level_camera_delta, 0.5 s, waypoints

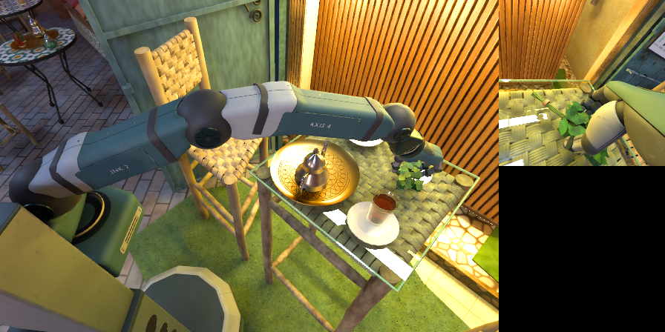R 370 561 452, 2 98 21, 99 1 -12, 44, tips 15 16 125, 21 75 125, 4 74 125. Camera 1552, -6 75 66, 100 7 0

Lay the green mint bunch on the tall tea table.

R500506499500500500485t500505500i500497500m500499499
